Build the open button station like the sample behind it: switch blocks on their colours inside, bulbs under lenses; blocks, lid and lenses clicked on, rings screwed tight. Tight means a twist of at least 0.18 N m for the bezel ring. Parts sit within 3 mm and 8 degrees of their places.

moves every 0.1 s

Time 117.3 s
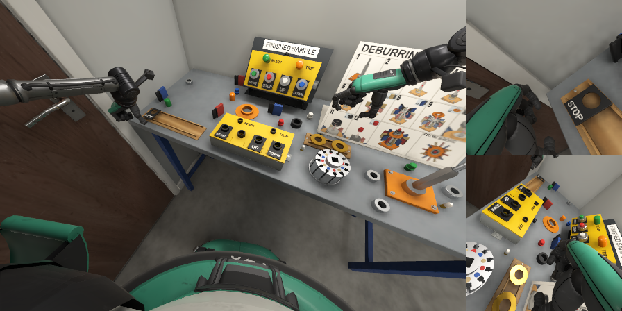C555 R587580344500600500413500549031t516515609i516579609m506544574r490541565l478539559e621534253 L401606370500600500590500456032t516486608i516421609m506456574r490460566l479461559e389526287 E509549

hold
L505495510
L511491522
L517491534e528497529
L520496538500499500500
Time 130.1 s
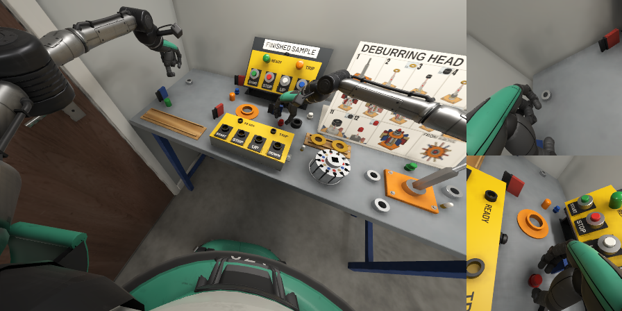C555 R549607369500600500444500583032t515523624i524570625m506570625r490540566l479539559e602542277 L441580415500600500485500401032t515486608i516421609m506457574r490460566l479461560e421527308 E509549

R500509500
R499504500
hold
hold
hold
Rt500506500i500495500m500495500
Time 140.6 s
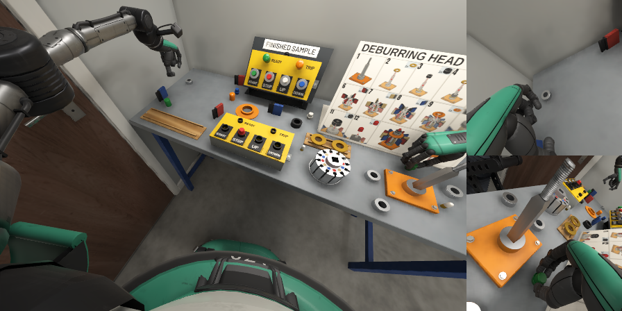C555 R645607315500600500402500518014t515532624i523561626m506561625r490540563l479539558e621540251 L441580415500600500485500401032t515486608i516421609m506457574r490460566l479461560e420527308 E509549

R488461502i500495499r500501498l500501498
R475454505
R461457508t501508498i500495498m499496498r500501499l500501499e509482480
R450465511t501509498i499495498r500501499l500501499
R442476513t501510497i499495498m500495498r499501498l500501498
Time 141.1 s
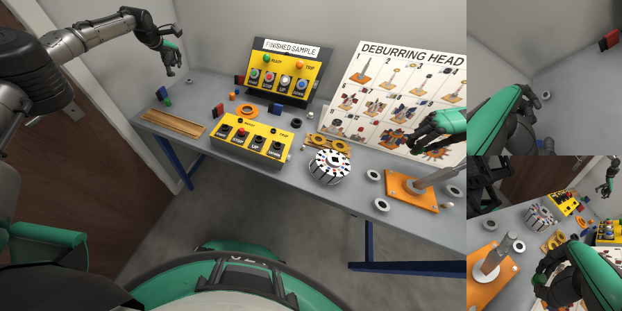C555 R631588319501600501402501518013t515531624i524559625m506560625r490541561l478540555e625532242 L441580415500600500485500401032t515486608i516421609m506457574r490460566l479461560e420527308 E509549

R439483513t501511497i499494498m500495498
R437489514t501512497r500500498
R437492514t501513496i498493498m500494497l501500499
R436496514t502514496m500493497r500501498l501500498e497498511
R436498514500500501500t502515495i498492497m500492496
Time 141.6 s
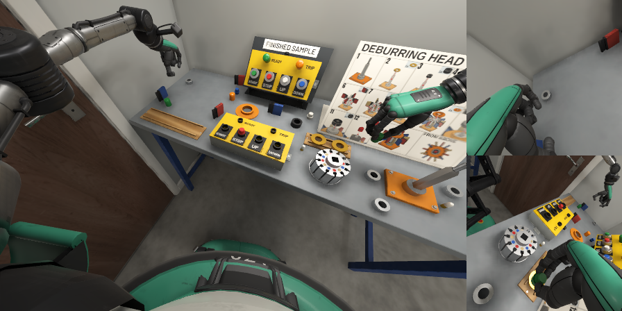C555 R600583326501600500402501519012t515532624i524559625m506560625r490542558l479541553e625532242 L441580415500600500485500401032t515486608i516421609m506457574r490460566l479461560e420527308 E509549

R436499514
R437500514
R437500514t502516495i498491497m499491496r500501498l500501499
R437500514e488499527
R436499514e485497530
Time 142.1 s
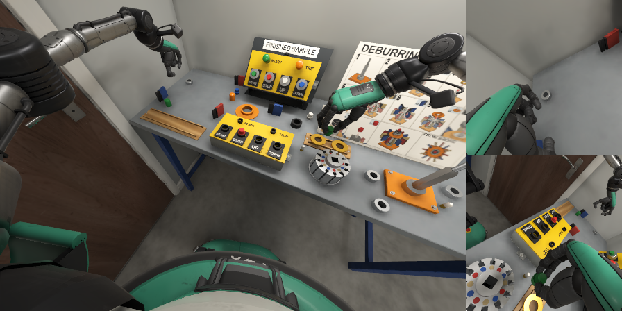C555 R568583333500600500402500519012t515532624i523559625m506560625r490543556l478542551e620532254 L441580415500600500485500401032t515486608i516421609m506457574r490460566l479461560e421527308 E509549

R437498514e481498534
R437499514e478500535
R437500514500501501500e475500535
R437499514e472499534
R437499514e467498535
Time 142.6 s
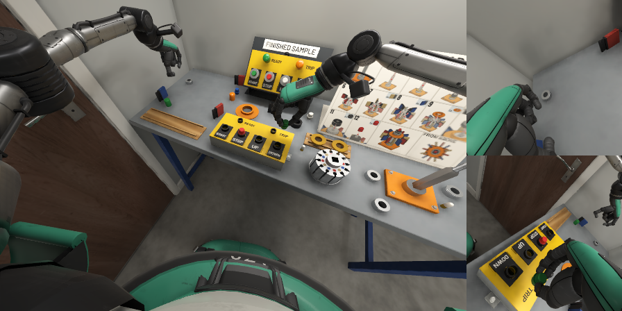C555 R536583340500600499402500519012t515532624i523559625m506560625r490543556l478542551e609532271 L441580415500600500485500401032t515486608i516421609m506457574r490460566l479461560e421527308 E509549

R437500514e463498535
R436501514e460499533
R437502514e457500530
R439503513e455501527
R446507512500500500500e457503521
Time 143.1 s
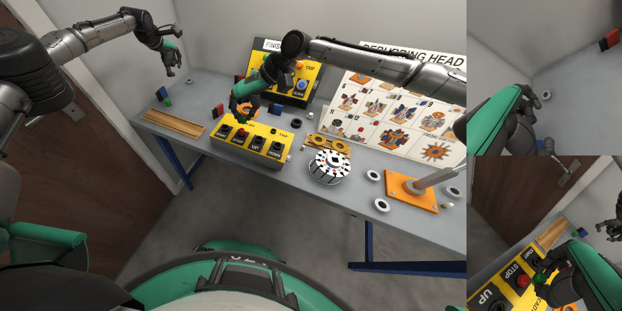C555 R505583348500600500402500519012t515532624i523559625m506560625r490543556l478542551e588531287 L441580415500600500485500401032t515486608i516421609m506457574r490460566l479461560e421527308 E509549

R456512509e462505516
R473515507
R489518503
R499513501
hold
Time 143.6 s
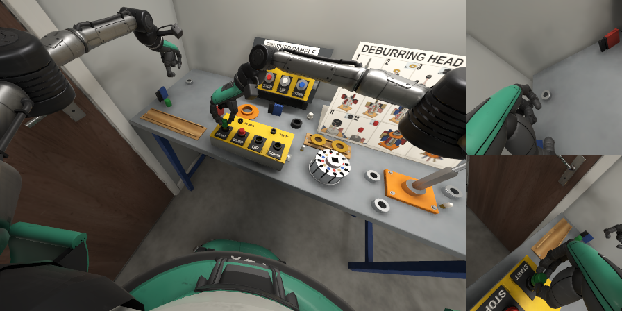C555 R493591351500600499402500519012t515532624i523559625m506560625r490543556l478542551e577534292 L441580415500600500485500401032t515486608i516421609m506457574r490460566l479461560e421527308 E509549

R500500500
hold
hold
R501502500502500502500
R501504501503500503500
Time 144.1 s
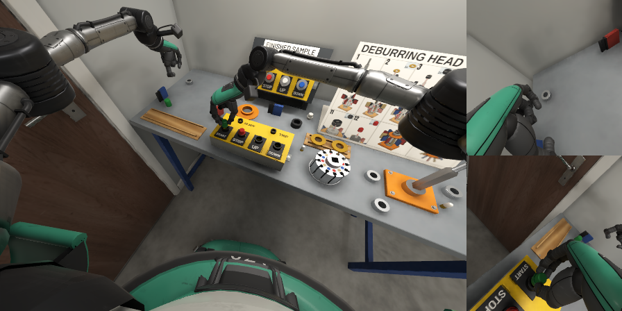C555 R492591351499600501402499519012t515532624i523559625m506560625r490543556l478542551e577535292 L441580415500600500485500401032t515486608i516421609m506457574r490460566l479461560e421527308 E509549

R501507501
R500507500
R500508499
R500507500
R500505500
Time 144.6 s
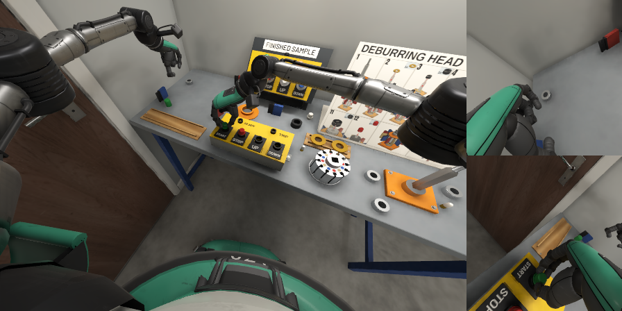C555 R493595351497600502402497519012t515532624i523559625m506560625r490543556l478542551e578537291 L441580415500600500485500401032t515486608i516421609m506457574r490460566l479461560e421527308 E509549

hold
hold
Rt502512496i499494498m500494497
Rt501504499i500498499m500498499
Rt500499500i500501500m500501500
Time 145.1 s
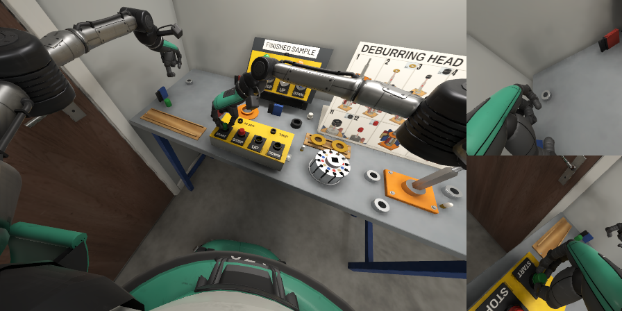C555 R492595351497600502402497519013t515532624i524560625m506560625r490543556l478542551e578538291 L441580415500600500485500401032t515486608i516421609m506457574r490460566l479461560e421527308 E509549

Rt500499500i500501500
Rt500498500i500502500m500503500
Rt500498500i500503500m500503500
Rt500494500i500508500m500508500r500499501l500499501
Rt500493500i500509500m500511500r500500503l500500503
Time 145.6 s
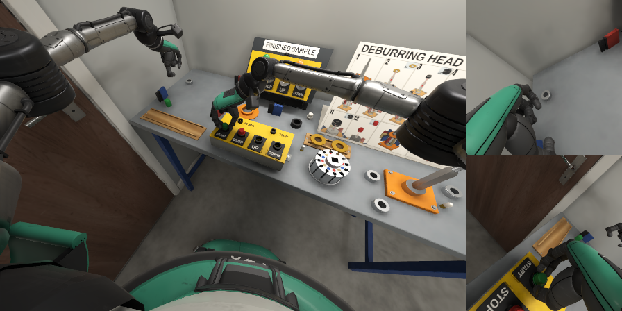C555 R493595351497600502402497519023t515527624i524566625m506565625r490543556l478541551e578538291 L441580415500600500485500401032t515486608i516421609m506457574r490460566l479461560e421527308 E509549

Rt500495500r500499505l501498505
Ri500503500m500504500r500497505l500499503
R500497500m500500501r500498505l501498505
R500488500r500499504l500499504
R502477500m500499500r500500504l501499503
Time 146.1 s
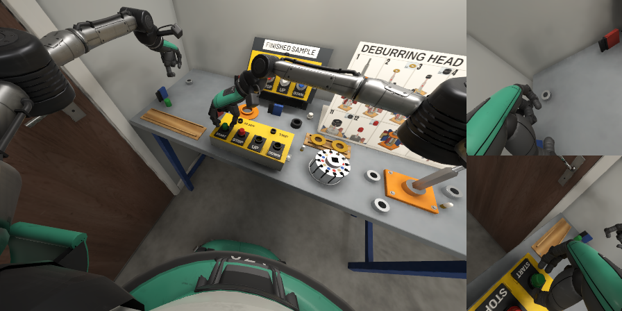C555 R492593351497600502402497519032t514523624i524570625m506571626r490541564l479539558e578537291 L441580415500600500485500401032t515486608i516421609m506457574r490460566l479461560e421527308 E509549

R512471502499500499500r500500502l500500502
R521472504498500498500e509484498
R525482506498500498500r500500501
R521492504
R512499502
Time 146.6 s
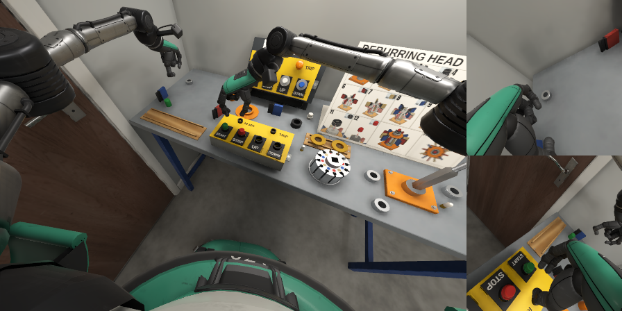C555 R502583353499600500402499519032t514523624i524570625m506571625r490540566l478539560e582532290 L441580415500600500485500401032t515486608i516421609m506457574r490460566l479461560e421527308 E509549

hold
R500500500
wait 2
Rt501499501i500502501m500499500
Rt501492502i499510502m500492496
Rt500479502i496523502m499476477
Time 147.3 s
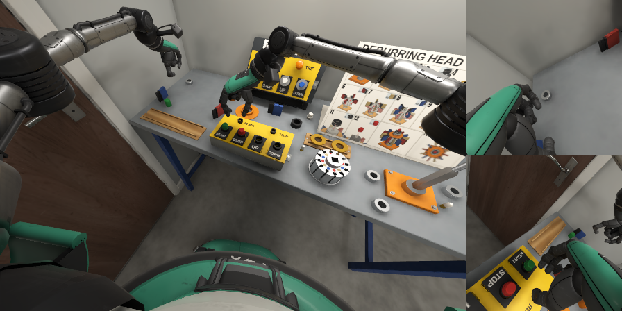C555 R502584353499600500402499519034t515521625i524573626m506569624r490540566l478539560e583532290 L441580415500600500485500401032t515486608i516421609m506457574r490460566l479461560e421527308 E509549

Rt500470499i495530498m500476462
Rt500472497i494525496m500484460
Rm500495473
Ri496505498m501498489
Rm501499494
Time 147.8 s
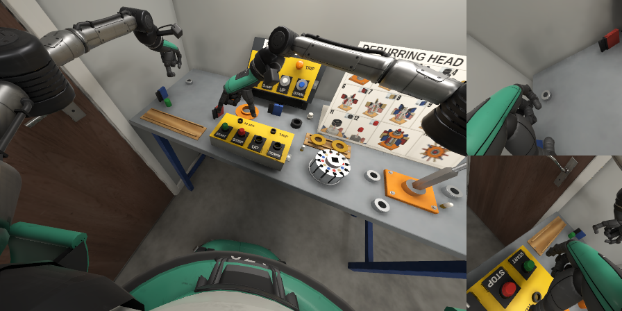C555 R502584353499600500402499519071t515488623i517605624m506544578r490540566l478539560e583532290 L441580415500600500485500401032t515486608i516421609m506457574r490460566l479461560e421527308 E509549

hold
R501500500t500502501i500493502m500500497
R508500501501501500500t500507501i500486502
R517500503502503500500t500511501i500483501
R528499505505505500500t500514501i500487500
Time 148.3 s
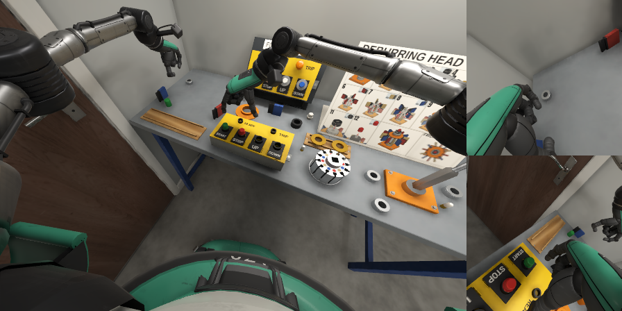C555 R505584354500600502402499521060t515493624i515592626m506543574r490540566l478539560e585532289 L441580415500600500485500401032t515486608i516421609m506457574r490460566l479461560e421527308 E509549

R535499506507508500500i500489500e528495486
R541499507509510499500i500488500
R545500508510512499500t500503498i500487500
R547500508511513499500t500508499i500488500
R548500508512514498500t500511500i500495500
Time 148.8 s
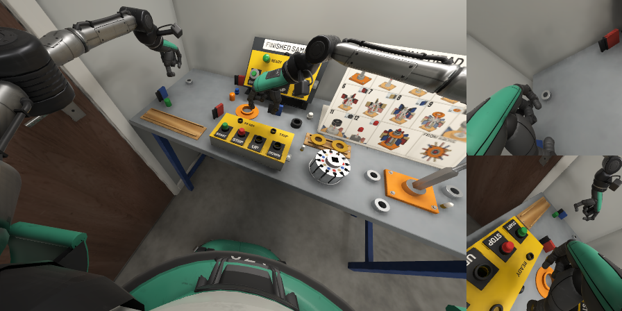C555 R526583358502599517407496537037t515506624i515574625m506543574r490540566l478539560e601530279 L441580415500600500485500401032t515486608i516421609m506457574r490460566l479461560e421527308 E509549

R548501508513515497500t500512500i500496500e528493474
R548501509514516496500t500511500e525492474
R547503509514516495500t500502500i500499500
R546505509513516495500t500503500i500494499m500500499r500500499l500500499
R546508509512515495500t500501500i500499500m500501500r499500500l501500500
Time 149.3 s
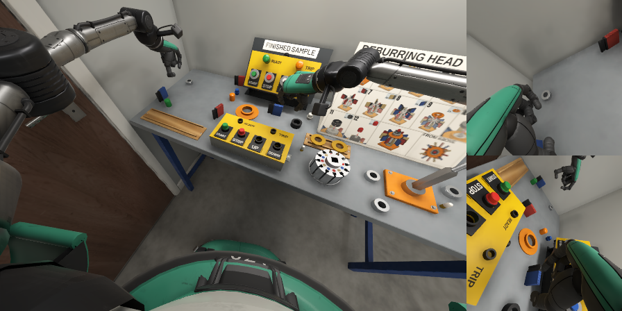C555 R550585363516592536420491559024t515518624i515570625m506543574r490540566l478539560e613529267 L441580415500600500485500401032t515486608i516421609m506457574r490460566l479461560e421527308 E509549

R545509509511514494500t500505500r499500500
R542512508510512494500i500499500r500500501
R537514507508511495500t501510498i501491498m500500498r500500498l500500498
R530517506507509496500t500501500i500499500m500500501r501500500l500499500
R523517506505507496500t499500500i499503500m500500501l500500501
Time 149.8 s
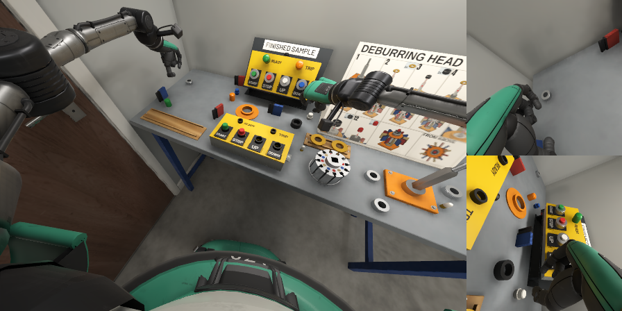C555 R570591367532583545432486572012t516526624i516564624m506544573r490540565l479539558e617534260 L441580415500600500485500401032t515486608i516421609m506457574r490460566l479461560e421527308 E509549

R515517504504505497500t499497501r500500501l500500501
R508514502503503498500
R503510500
hold
hold
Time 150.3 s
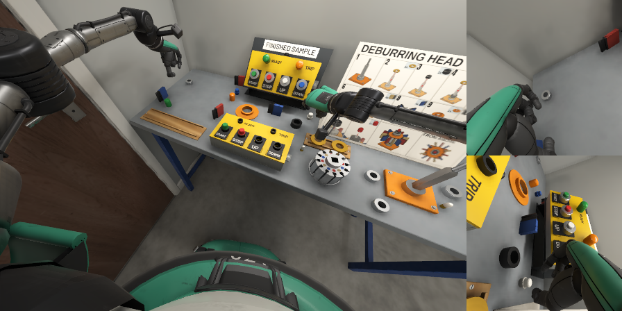C555 R575597368536580547435485575018t515523625i515570625m506544575r490540566l478539560e617538259 L441580415500600500485500401032t515486608i516421609m506457574r490460566l479461560e421527308 E509549

hold
R504503506499501499500e497497506
R509508513e494497511
R511511518e492501513
R510514519
R508516517
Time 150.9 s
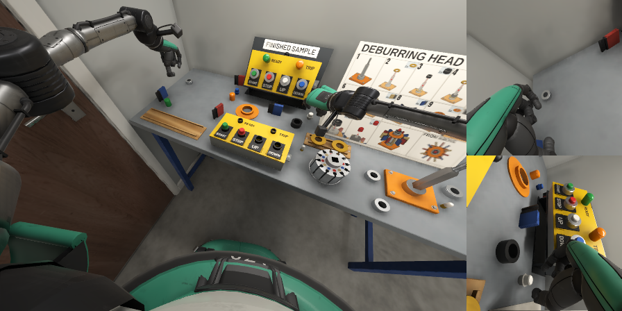C555 R578601374538580546436487576018t515523625i515570625m506544575r490540566l478539560e614538264 L441580415500600500485500401032t515486608i516421609m506457574r490460566l479461560e421527308 E509549

R506518514
R504519508
R501517503
R499511500
hold
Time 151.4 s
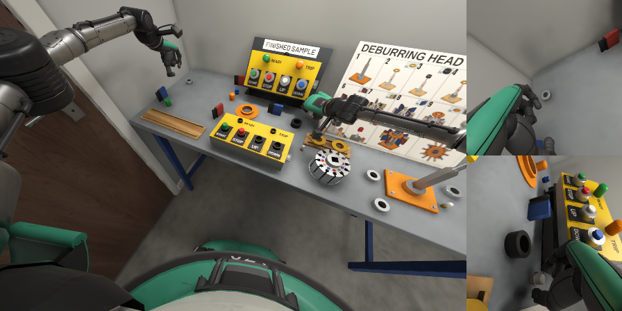C555 R580609378537580546436487575019t515523625i515570625m506544574r490540566l478539560e611542267 L441580415500600500485500401032t515486608i516421609m506457574r490460566l479461560e420527308 E509549

hold
hold
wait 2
Rt500506500i500496501
Ri500490501
Rt500506500i501490500
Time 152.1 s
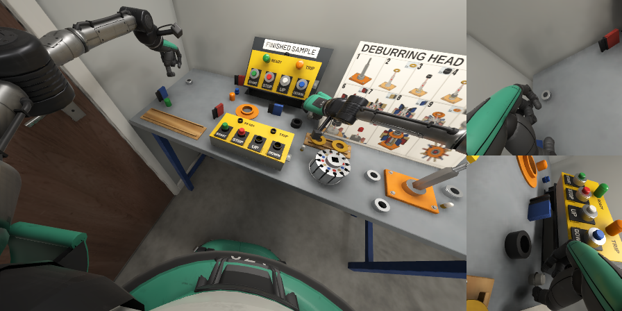C555 R580609378538580546436487575013t515527625i515567626m506544574r490540566l478539560e611542267 L441580415500600500485500401032t515486608i516421609m506457574r490460566l479461560e421527308 E509549

Rt500505500
Rt500505500
R500500500t501504499i501495499m500500499
Rt501510497i501488497m500500497r500500498l500500498
Rt502515495i503482494r500500497l501500497
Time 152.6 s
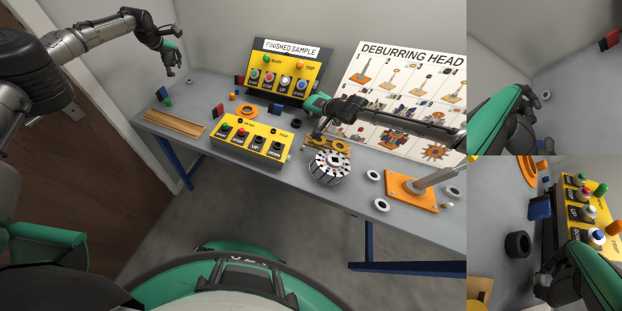C555 R580609378538580546436487575007t515530625i516560626m506544573r490540566l478539559e611542267 L441580415500600500485500401032t515486608i516421609m506457574r490460566l479461560e421527308 E509549

R500496500t502516494m500500497
R500488499t502518494i503482493m500500497r500500497l501501497
R497479494m500500497r500500497
R492474484m500500497l501500498
R488471473m500500497r500500497l500500498
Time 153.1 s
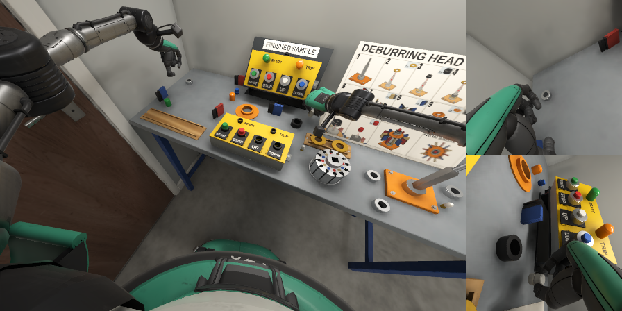C555 R579602375538580546436487576005t515531624i516559625m506544569r490540561l479540555e614539264 L441580415500600500485500401032t515486608i516421609m506457574r490460566l479461560e421527308 E509549

R484469463
R477470459m500500497r500501497l500500498e514488479
R469473459e510489484
R459476465m500500497r500501498l500501498
R451481473
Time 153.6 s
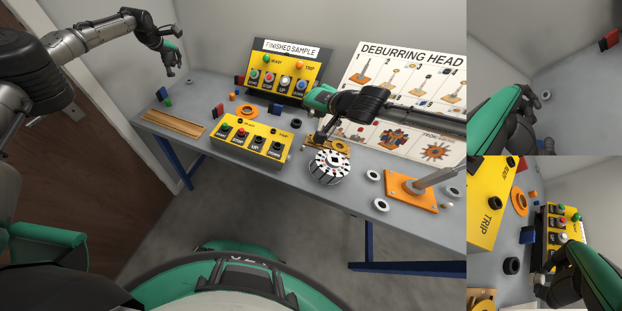C555 R566589357537580547436486575006t515531624i516559625m507544565r490541558l479540552e619535256 L441580415500600500485500401032t515486608i516421609m506457574r490460566l479461560e421527308 E509549

R446486477
R445493476m500501498r499501499l500501499
R446497475e484504525
R447499474e480503528
R451500476r500502499
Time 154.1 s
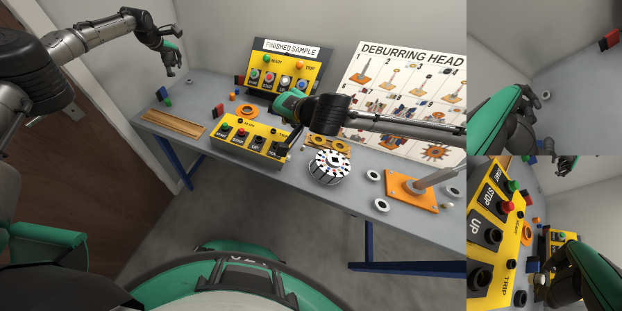C555 R539585345537580546436486576006t515531624i516559625m507545562r490542556l478542551e612536267 L441580415500600500485500401032t515486608i516421609m506457574r490460566l479461560e421527308 E509549

R455501478
R463504481
R469507484
R479511489
R488513494
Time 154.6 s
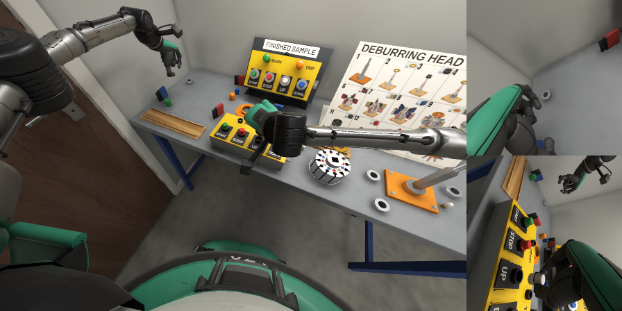C555 R521587337538580546436487576006t515531624i516559625m507545562r490543556l478542551e602541277 L441580415500600500485500401032t515486608i516421609m506457574r490460566l479461560e421527308 E509549

R496510498
hold
R500501500
R500500500
hold
hold
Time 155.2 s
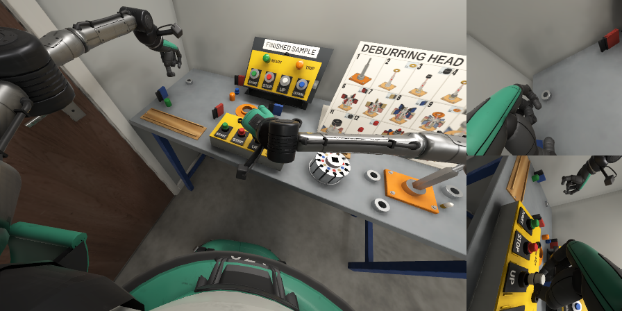C555 R520590336538580546436487575006t515531624i516559625m507545562r490543556l478542551e601543278 L441580415500600500485500401032t515486608i516421609m506457574r490460566l479461560e421527308 E509549

R500502501495499499500
R500505503491499497500
R499507503493500497500e494494506
R499508501
R500508500
